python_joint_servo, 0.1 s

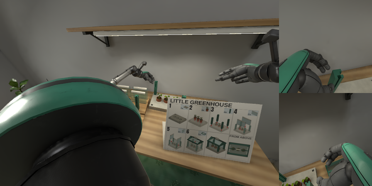R joints 94 3 -83 61 81 -40 70, 589 227 368, -12 73 -67, 99 15 -1, 35, tips 15 22 124, 24 72 125, 6 72 125, -10 40 66, -21 39 59. L joints 10 65 7 60 93 -45 17, 513 646 175, 47 -49 -73, -70 -71 3, 33, tips 15 -22 124, 24 -70 126, 7 -71 126, -10 -42 58, -22 -41 52. Torso joints 334. Base. Head 60 35. Camera 65 76 586, 39 70 -60, 86 -51 -4
right.servo_j([1.648, 0.046, -1.450, 1.072, 1.421, -0.702, 1.218])
right.gripper.move(0.035)
right.move_thumb(0.015, 0.022, 0.124)
right.move_index(0.024, 0.072, 0.125)
right.move_middle(0.006, 0.072, 0.125)
right.move_ring(-0.010, 0.040, 0.066)
right.move_little(-0.021, 0.039, 0.059)
left.servo_j([0.181, 1.137, 0.129, 1.045, 1.617, -0.789, 0.305])
left.gripper.move(0.033)
left.move_thumb(0.015, -0.022, 0.124)
left.move_index(0.024, -0.070, 0.126)
left.move_middle(0.007, -0.071, 0.126)
left.move_ring(-0.010, -0.042, 0.058)
left.move_little(-0.022, -0.041, 0.052)
torso.move(0.334)
base.move(0.000, 0.000, 0.000)
head.move(1.040, 0.618)

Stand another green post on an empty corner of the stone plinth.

right.servo_j([1.646, 0.046, -1.450, 1.071, 1.421, -0.700, 1.216])
left.servo_j([-0.166, 1.178, 0.381, 1.281, 1.488, -0.704, 0.611])
left.gripper.move(0.050)
left.move_thumb(0.015, -0.014, 0.124)
left.move_index(0.024, -0.079, 0.126)
left.move_middle(0.007, -0.080, 0.126)
left.move_ring(-0.010, -0.040, 0.063)
left.move_little(-0.021, -0.039, 0.058)
torso.move(0.335)
head.move(1.039, 0.618)
